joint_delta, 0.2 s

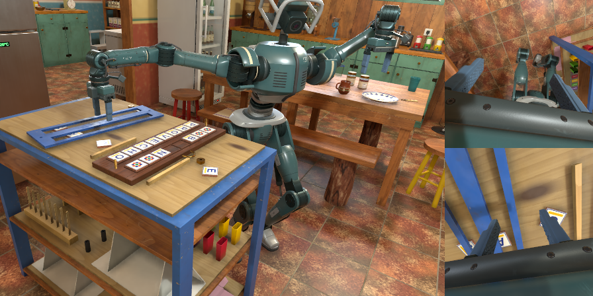R joints 78 125 -83 60 -83 91 0, -1 -772 97, 0 1 -100, 91 43 1, 66. L joints 153 49 -119 107 -47 100 -128, 349 228 310, 0 0 -100, 0 -100 0, 110. Torso joints 337. Base. Camera 1244 -922 557, -79 43 -43, 45 89 7

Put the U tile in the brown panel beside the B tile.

R493475509494500497359500 B500500500
